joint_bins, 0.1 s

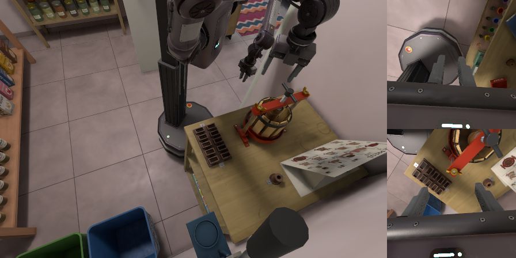R joints 162 29 -130 108 -78 57 55, 409 -165 1191, 1 0 -100, 99 13 1, 79. L joints 89 58 -126 131 -61 -24 -143, 280 213 773, 0 0 -100, 86 -50 0, 22. Torso joints 702. Base. Camera 343 -718 1618, -17 45 -87, 88 47 6

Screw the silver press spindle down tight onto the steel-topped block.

128 128 128 128 128 128 128 184 128 128 128 128 128 128 128 51 128 128 128 128
